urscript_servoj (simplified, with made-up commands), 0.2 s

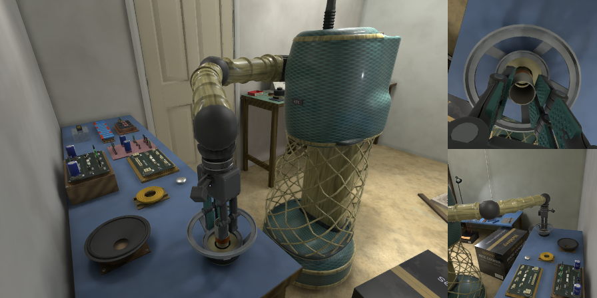R joints 95 -11 80 53 101 84 -126, 816 328 87, 0 0 -100, 17 -98 0, 31. Torso joints 599. Camera 1029 689 463, -49 -77 -42, -84 55 -4
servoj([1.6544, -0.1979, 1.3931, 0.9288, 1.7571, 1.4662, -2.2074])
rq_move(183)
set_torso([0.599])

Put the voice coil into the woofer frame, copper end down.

servoj([1.6443, -0.1971, 1.3870, 0.9334, 1.7509, 1.4550, -2.2033])
rq_move(189)
